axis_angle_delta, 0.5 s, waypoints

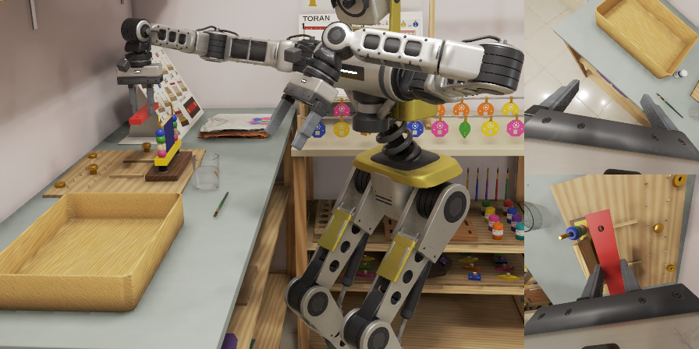R 462 -414 178, 1 0 -100, 78 -63 1, 31. L 463 227 236, 58 -11 -81, -18 -98 0, 110. Base. Camera 1240 1313 591, -53 -79 -31, -83 56 -4

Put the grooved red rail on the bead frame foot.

right position: -1.4 1.1 2.6; rotation: 0.43 0.90 -0.03 0.4; gripper: 0.0
left position: 0.0 0.0 0.0
base: 0.0 0.0 0.0
